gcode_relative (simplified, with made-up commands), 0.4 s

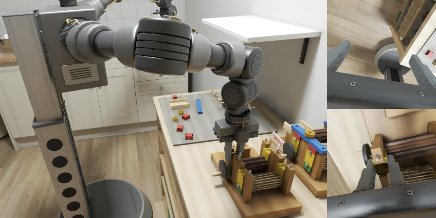R 429 -562 108, 0 0 -100, 99 -15 0, 23. L 551 310 220, 0 0 -100, 0 -100 0, 110. Base. Camera 68 -1049 575, 27 85 -46, 95 -32 -5

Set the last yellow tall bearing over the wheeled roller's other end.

T1 G91 G1 X0.0 Y-0.2 Z-3.3 A0.0 B0.0 C0.0 S37.5
